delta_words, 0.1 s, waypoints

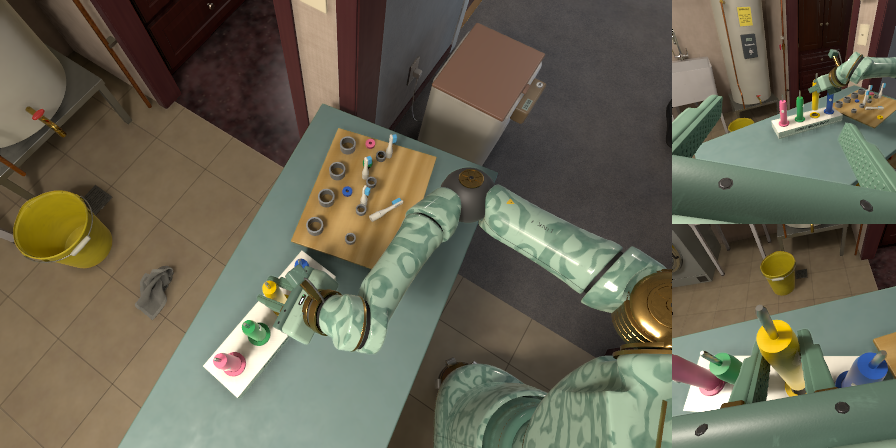R -138 762 168, -73 58 36, 45 1 89, 27. L 22 573 -332, -51 7 86, 84 28 47, 110. Base. Camera 1781, -3 93 36, 100 3 0

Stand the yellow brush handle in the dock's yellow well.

R right 1 down 8 near 1 tipaway 0 close 27 L right 0 B500501500
